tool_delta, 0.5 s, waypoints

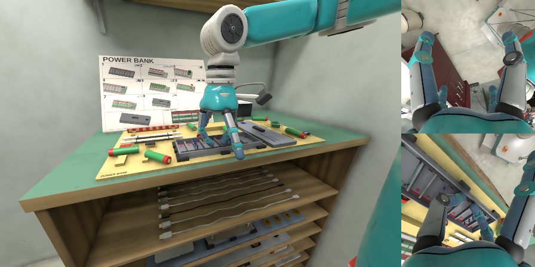R 40 134 305, 0 100 0, -95 0 -30, 15, tips 0 -14 123, 97 0 108, 0 14 123, -97 0 108. L -421 -258 -53, 0 100 0, 75 0 66, 126, tips 0 73 123, 73 0 123, 0 -73 123, -73 0 123. Base. Head -41 21. Camera 173, 0 35 94, 100 0 0

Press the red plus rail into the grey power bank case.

R471517481500500477501t500500500i499500500m500500500r501500500 L500500500 B500500500 E500500
